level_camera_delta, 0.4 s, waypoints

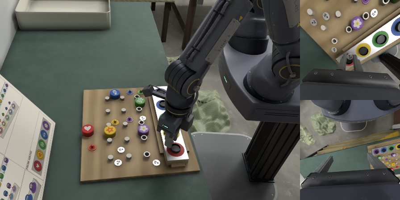R 194 373 972, 0 100 0, -2 0 -100, 110. L 105 620 519, -1 100 0, 54 0 84, 20. Base. Camera 679, 5 67 74, 100 -7 0

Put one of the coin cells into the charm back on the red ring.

L514505487500480500497 B500500500
